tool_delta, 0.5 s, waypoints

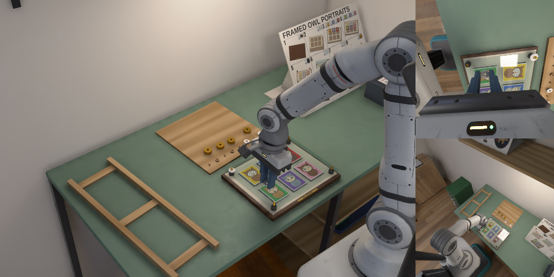R 167 948 995, -1 100 1, -59 -1 81, 19. Base. Camera 1032, 0 63 78, 100 0 0

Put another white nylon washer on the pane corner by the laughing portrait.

R512454512501500496490 B500500500
